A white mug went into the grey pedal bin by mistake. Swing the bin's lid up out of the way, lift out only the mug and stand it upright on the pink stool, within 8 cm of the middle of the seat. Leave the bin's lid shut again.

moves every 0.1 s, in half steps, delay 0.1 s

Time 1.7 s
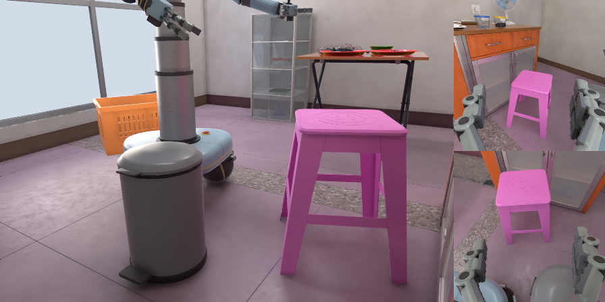C518 R478496510582556488483502401104e366419525 L580473654514508401401498486104e499437716

hold
R495502496504502502500
R489504490508508505500
R481506481511516507500
R472508470515524509500
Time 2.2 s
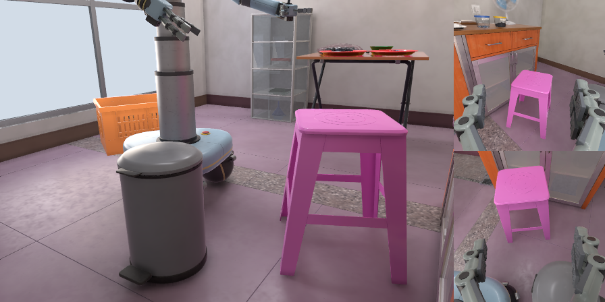C518 R476497508580559486479506402104e366418524 L580473654514508401401498486104e499437716

R467510462520532509500
R465510458520536506500
R463510459518540503500
R460508459519542500500
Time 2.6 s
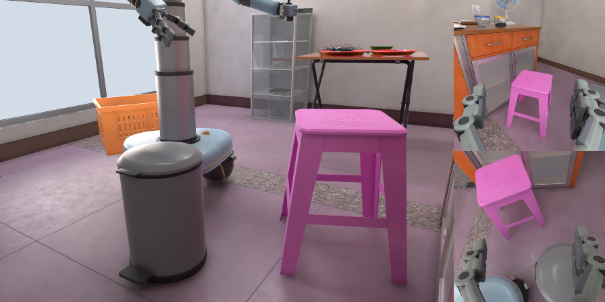C518 R468499499571566476453519414104e365411517 L580473654514508401401498486104e499437716

R459506457517542497500
R457506453517542494500
R456506455516542492500
R455504453517544490500
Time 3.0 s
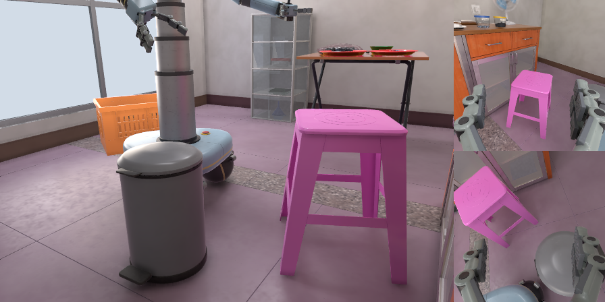C518 R459501489564568464430531435104e365406512 L580473654514508401401498486104e499437716

R455502453517544485500
R452504452516544483500
R452504452516544483500
R450502453516542481500
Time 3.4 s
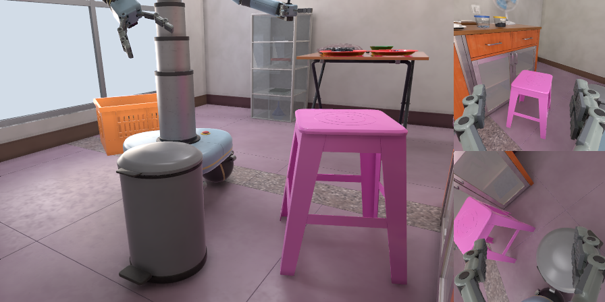C518 R451502479559567455419545461104e366403508 L580473654514508401401498486104e499437716

R449500452515542479500
R448502450516542476500
R449502452516540476500
R451500455516538476500
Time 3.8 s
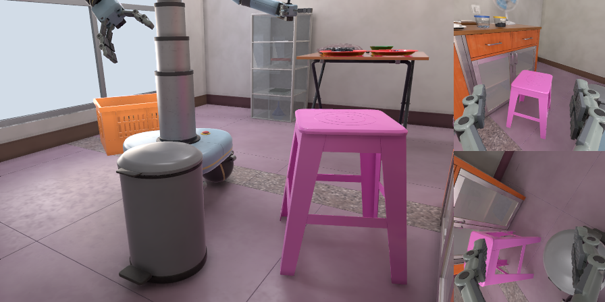C518 R440502468554564446421561493104e366398505 L580473654514508401401498486104e499437716

R461500463513532480500
R473500475508522486500
R484500486505512492500
hold
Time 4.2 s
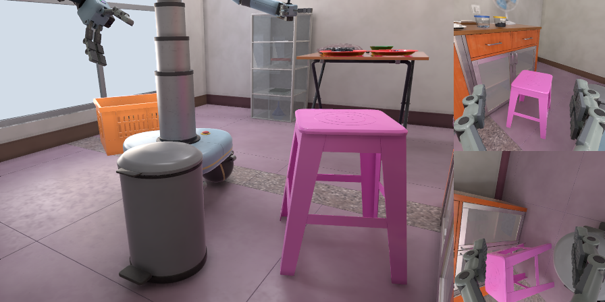C518 R432502461551563441430570514104e367396502 L580473654514508401401498486104e499437716

hold
hold
R498502501 L500502500
R498510501e500510500 L500510500e500510500
R500520500e502520499 L500520500e499520503
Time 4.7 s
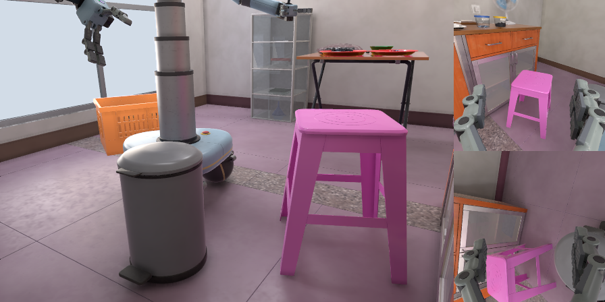C518 R432502461551563441431570515104e367396502 L580473654514508401401499486104e499437715

R500530500e504528495 L500530500e499530503
R500538500e503536498 L498538501e499538503
R498546501e500546504 L498548501e502542499
R498550501e500552512 L500552500e502544496
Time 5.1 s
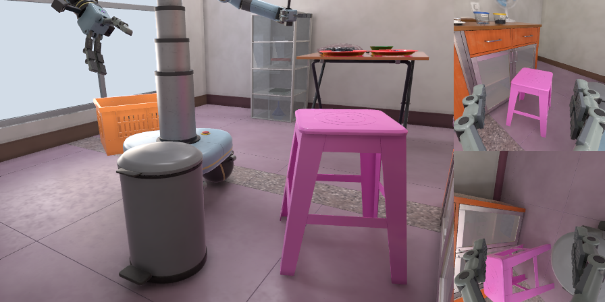C518 R432510461551563441430570515104e368405503 L580481655514508401401498486104e499446716

R500548500e501550509 L500548500e502544496
R500544500e503542501 L500544500e501540502
R500540500e505538497 L500540500e500540504
R500538500e507534493 L500538500501500502500e500538504
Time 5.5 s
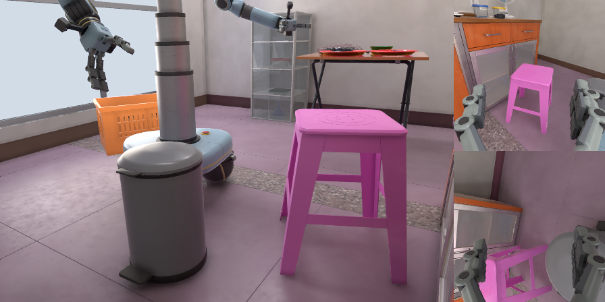C518 R432520461551563441430570515104e368413504 L580490655514508401401498486104e500453715

R500538500e506534494 L500540500e500538504
R498542501e505538497 L500542500e501540502
R500544500e506540499 L500542500e501542502
R500544500e506540499 L500544500e501542502
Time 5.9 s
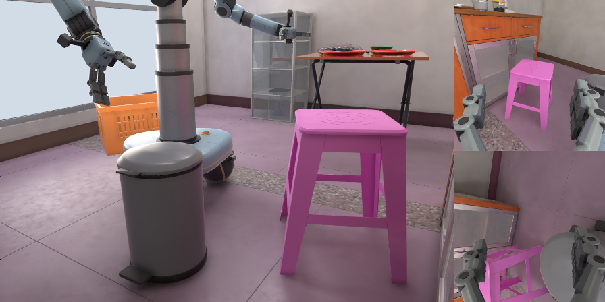C518 R432530461550563441430570515104e369423503 L580501655514508401401498486104e500464716

R500540500e507536493 L500540500e500540504
R499540503e507534493 L500540500e501538506
R499544503501500502500e508540498 L498544501e502542503
R500544500e506540499 L500544500e501540502
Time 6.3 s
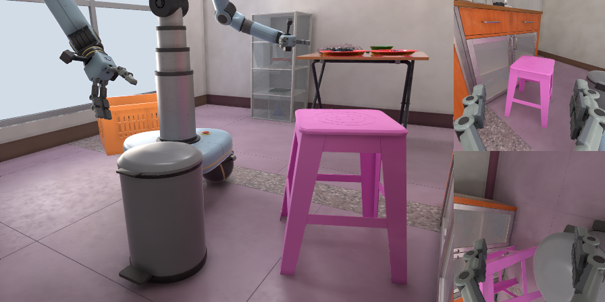C518 R432539461550563441430570515104e371432503 L580510655514508401401498486104e500473717

R500540500e508538498 L500540500e502538503
R500538500e507534496 L500538500e501536506
R500538500e507536496 L500538500e501536506
R502538499e508538498 L500538500e502538503
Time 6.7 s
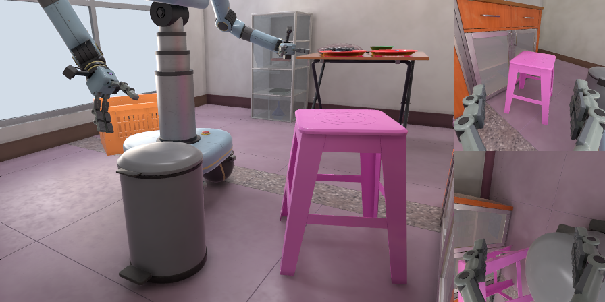C518 R432548461550563441430570516104e372440502 L580519655514508401401498486104e501481718

R502536499e507534496 L500536500e503534505
R500536500e508534498 L500536500e503534505
R500534500499500498500e509532495 L500534500e501532506
R500526500e515522482 L500524500499500498500e501528513
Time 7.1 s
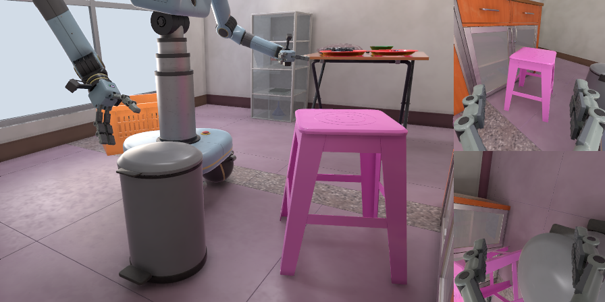C518 R432556461550563441430570515104e374445502 L580526655514508401401498486104e501486718

R502516499e512512481 L501514502e500518512
L503504501
R500500500 L500500500
hold
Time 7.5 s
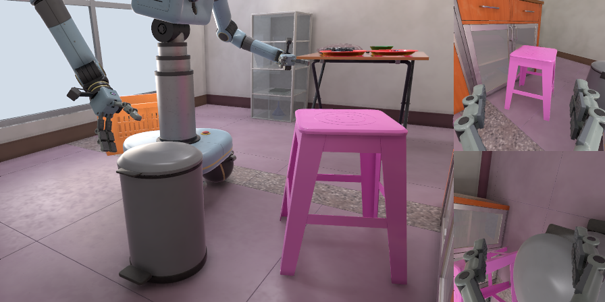C518 R432559461550563441431570515104e376448499 L580530655514508401401499486104e502490721

hold
hold
hold
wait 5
R498510501
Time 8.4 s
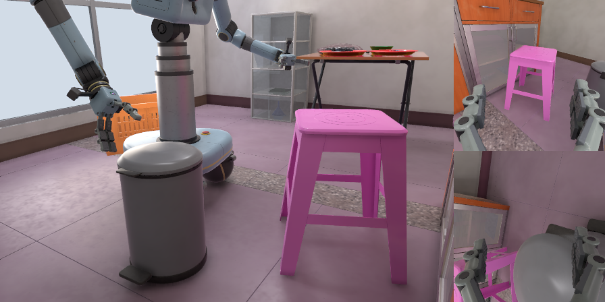C518 R432559461550563441430570515104e376449499 L580530655514508401401498486104e502490720

R495524503
R490546504498500501500
R489564505
R494568499498502501500
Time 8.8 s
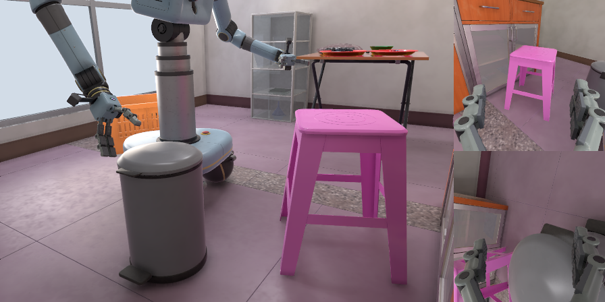C518 R431567461550562440430570514104e372460511 L580530655514508401401498486104e502490720

R504560491
R513546483
R517532478
R519508481500500500500
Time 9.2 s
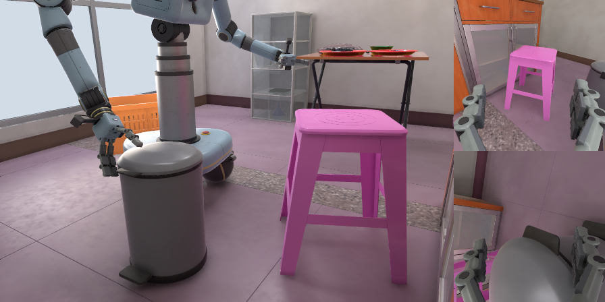C518 R432578459550562439431570514104e375471517 L580530655514508401401498486104e502490720

R520484490498498501500
R514464501491494501500
R511450510484492501500
R510434517476490503500
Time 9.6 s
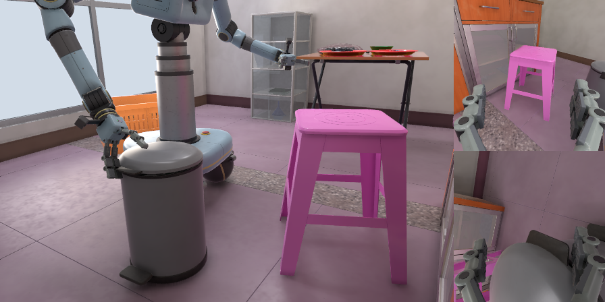C518 R436575457551559438430571509104e375469515 L580530654514508401401498486104e502490720

R515422524473486505500
R520410532468484506500 L500500500
R526404543463484504500
R531404551461484505500
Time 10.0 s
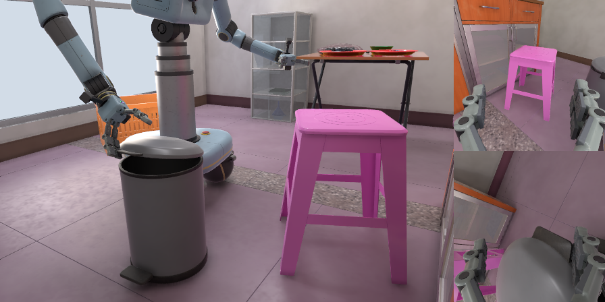C518 R439557463555548432426566487104e370458512 L580530654514508401401498486104e502490720

R533408557463484504500
R536412562464484503500
R540418569464486503500
R543426574465484505500
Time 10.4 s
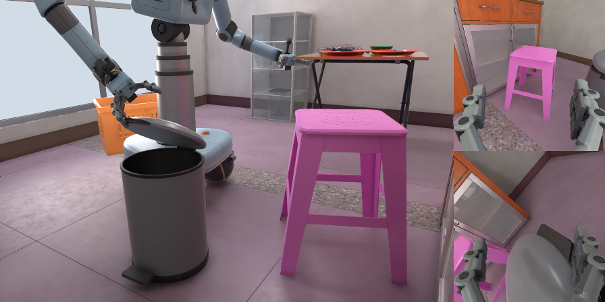C518 R445538476561531427426555461104e366454518 L580530654514508401401498486104e502490720

R545432578468484506500
R547440584473484505500
R552448588474482504500
R553458590478482506500
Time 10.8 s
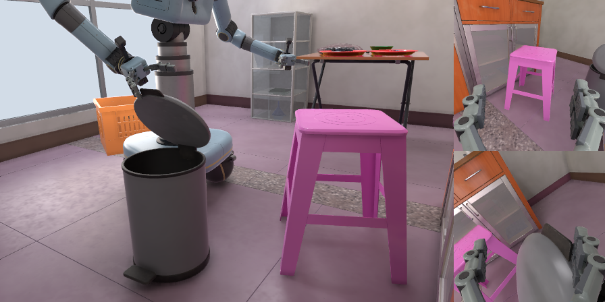C518 R454525493568517428429540442104e361456538 L580530654514508401401498486104e502490720

R553466590482482509500
R551478586486482508500
R549488580492484510500
R546498570497486511500
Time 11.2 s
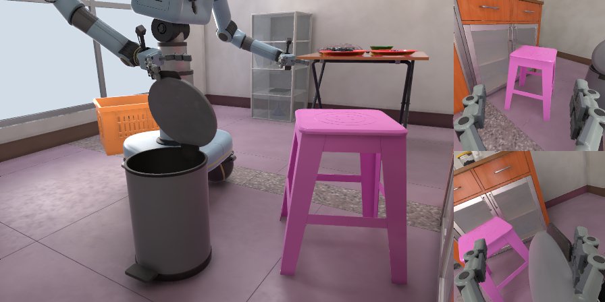C518 R464518512574512434434526430104e363460567 L580530655514508401401498486104e501490720

R538506561501488509500
R528510546502490508500
R519510531503492505500
R508508514
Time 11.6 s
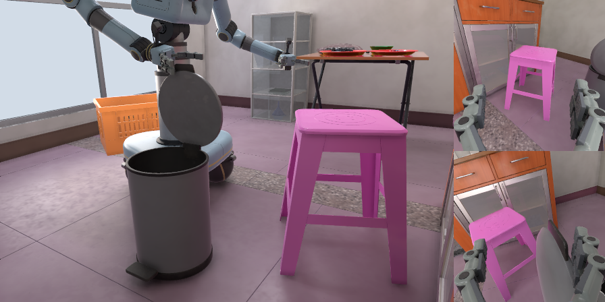C518 R472518524577517438436519426104e369461586 L580530655514508401401498486104e501490720

hold
R501500502502498499500 L500498500
hold
hold
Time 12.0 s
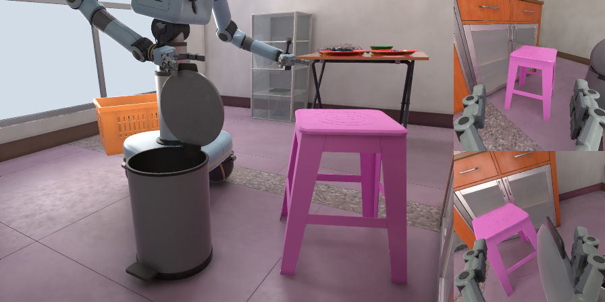C518 R472519525578518440437520425104e369461586 L580530655514508401401498486104e502490720

R496496493504502495500
R491494485508508490500
R485490472516514483500
R479486459523520476500
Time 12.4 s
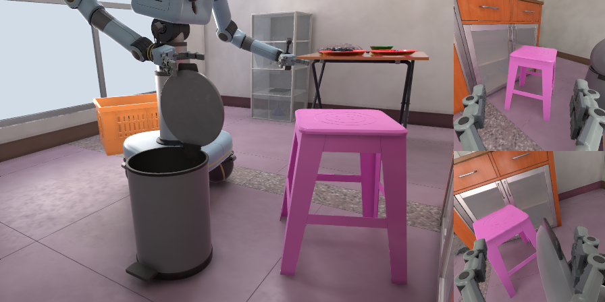C518 R471518523576517438436527428104e367461582 L580530655514508401401498486104e502490720

R472486451530524472500
R468492447533526473500
R466504445532528480500
R466516445530526488500
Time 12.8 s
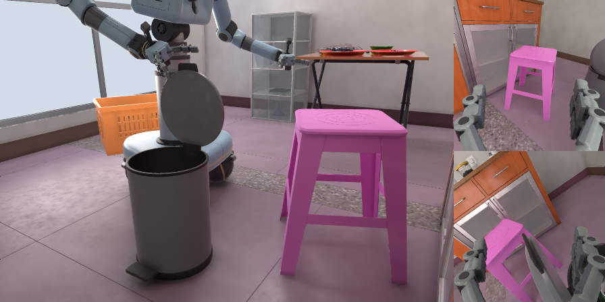C518 R465516512569519430433554449104e362459568 L580530655514508401401498486104e502490720

R464534449526522500500
R464552454523516511500
R467570462520508528500
R469584469518498541500
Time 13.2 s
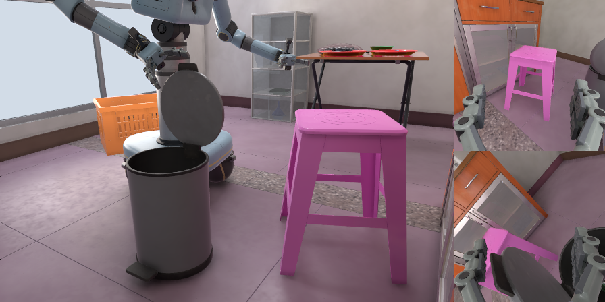C518 R459523502560532426427561467104e360458552 L580530655514508401401498486104e502490720

R475596478516488549500
R478604483514482553500
R482604490514480550500
R483600496515482547500
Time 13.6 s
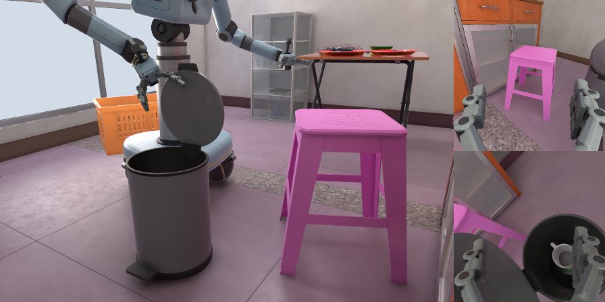C518 R454546497548561437412533465104e364462533 L580530654514508401401498486104e502490720

R488596500515482543500
R491592501516484537500
R491586501517484534500
R492576502514484531500
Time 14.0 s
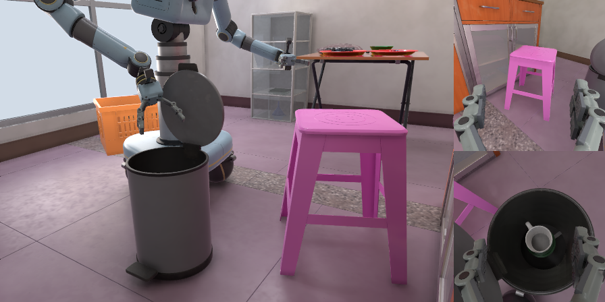C518 R452567496534579449411510456104e370474534 L580530655514508401401498486104e502490720

R495554503511488521500
R497532502508492514500
R497514502
hold
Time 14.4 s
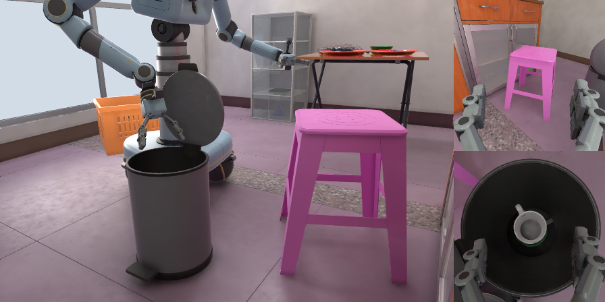C518 R451578497526586457414500449104e374479534 L580530655514508401401498486104e502490720

hold
hold
R501510497501500502500
R503524493503500501500
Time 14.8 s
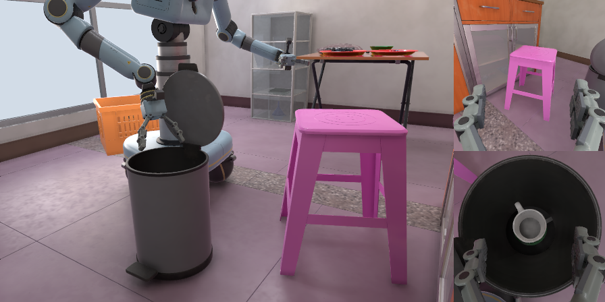C518 R451578497526587457414500449104e374479534 L580530655514508401401498486104e502490720

R507546489506500501500
R507566484508500505500
R507578481509500506500
R510580482508500505500
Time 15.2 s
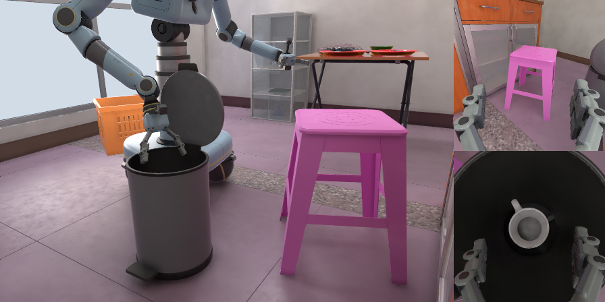C518 R452590494523589461414500449104e379486535 L580530655514508401401498486104e502490720

R508568486
R505554490503500501500
R504548491
R504544491
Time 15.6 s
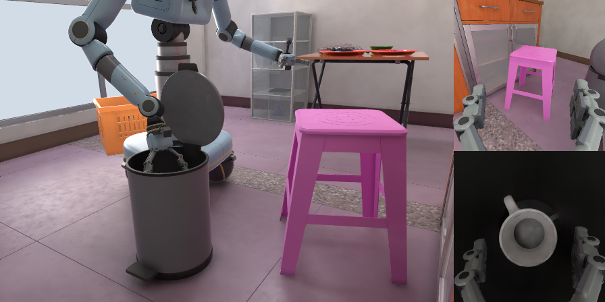C518 R454606491522591464414501449104e391497537 L580530655514508401401498486104e502490720

R503536493
R502526496
R501512497
hold
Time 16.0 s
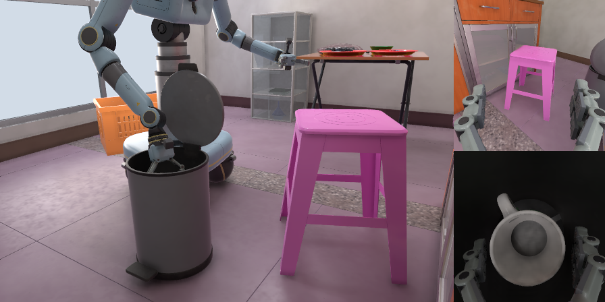C518 R455612490522591464414501449104e396500537 L580530655514508401401498486104e502490720

hold
R500500500
R500500500501500502460
R500500500500500500460
R500500500500500500460
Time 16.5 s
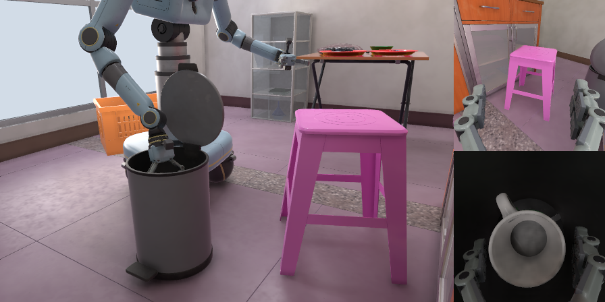C518 R455612490522591464414500449102e396500537 L580530655514508401401498486104e502490720

R500500500500500500460
R500498500500500500460
R500500500500500500490
R499498498500500500490
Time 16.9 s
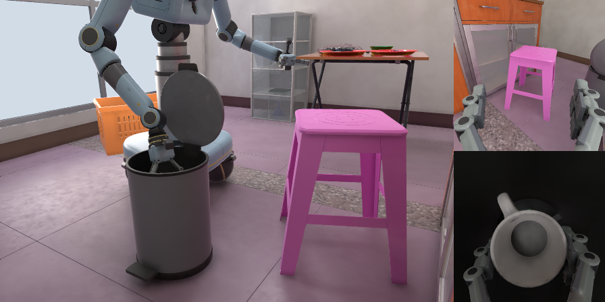C518 R455612490522591464414500449079e396500537 L580530655514508401401498486104e502490720

R500486500500500500490
R500472500
R500450500
R500428500
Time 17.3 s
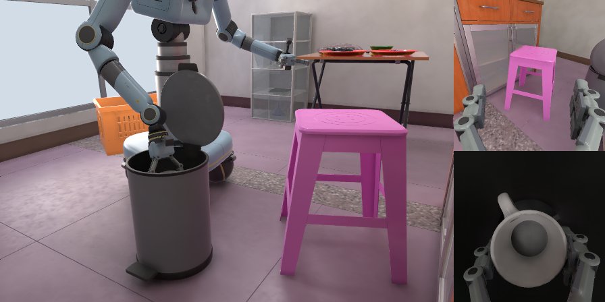C518 R455608490521591464414500449079e394499537 L580530654514508401401498486104e502490720

R504404500499498498500
R512388497499496498500
R529380489500496500500
R544382480500496500500
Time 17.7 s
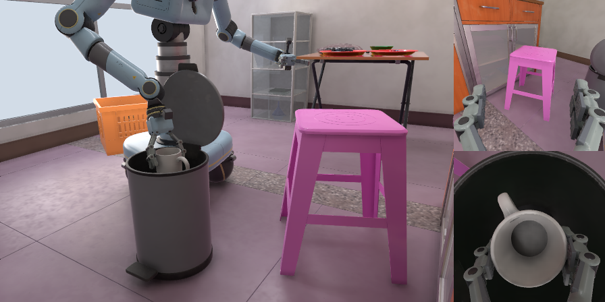C518 R457583489522591464415500447079e381485525 L580530655514508401401498486104e502490720

R562390471501498502500
R575400466501500502500
R586406461499502503500
R592412462497502502500
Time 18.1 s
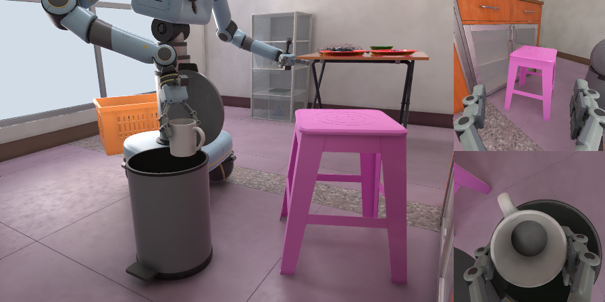C518 R472561483520592465415499447079e387478506 L580530654514508401401498486104e502490720

R600416471494500499500
R604422483491500496500
R609430498490498495500
R615438511492498491500
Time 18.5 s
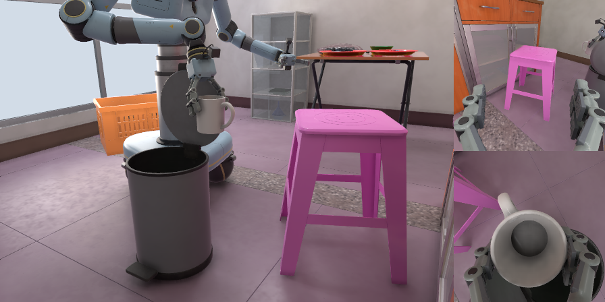C518 R495544479521590461415497447079e403492508 L580530654514508401401498486104e502490720

R616448525494498490500
R615456537495498491500
R614464547
R613470550501500497500
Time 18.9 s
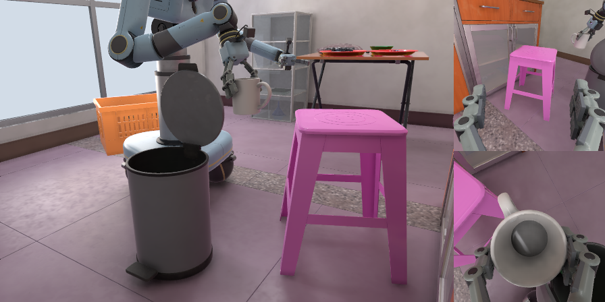C518 R520534487526587459416499446079e432511530 L580530654514508401401498486104e502490720

R615476549503498498500
R617480545504494500500
R622488538504490502500
R626494528503488505500
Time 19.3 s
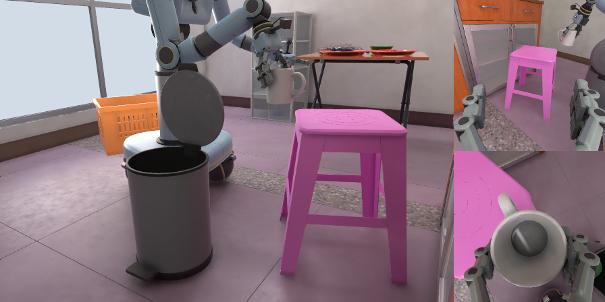C518 R545530498526589462418500442079e462511547 L580530655514508401401498486104e502490720

R627498516502484503500
R627500504504480502500
R624504496504478500500
R618508493503478498500
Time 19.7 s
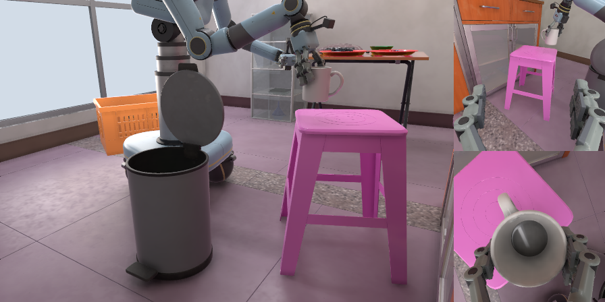C518 R570530500527590467426498433079e480504547 L580530654514508401401498486104e502490720

R596512495503480498500
R570518499502482496500
R537522499
R511522498501496497500
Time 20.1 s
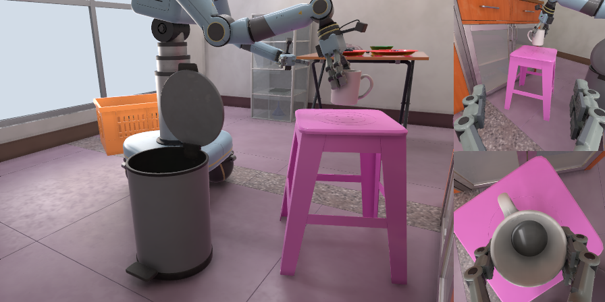C518 R590534501532591473436500423079e496493541 L580530655514508401401498486104e502490720

R499514498
R496506498
hold
hold
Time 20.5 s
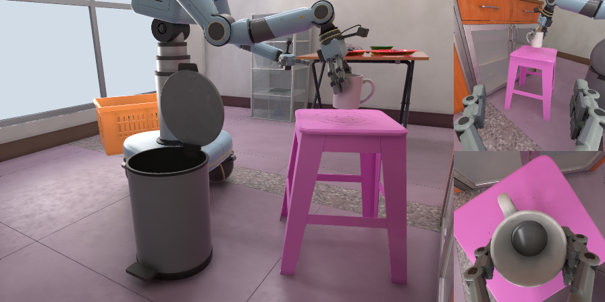C518 R590536501533591474437500422079e496494541 L580530655514508401401498486104e502490720

hold
hold
R497510499
R497522499
R500532500
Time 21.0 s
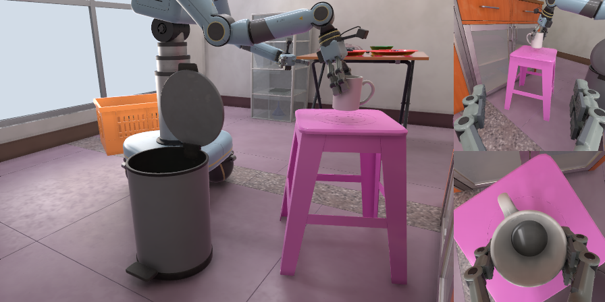C518 R590539501533591474437500423079e495494541 L580530654514508401401498486104e502490720

R500530500
R500524500
R498514501
R498506501
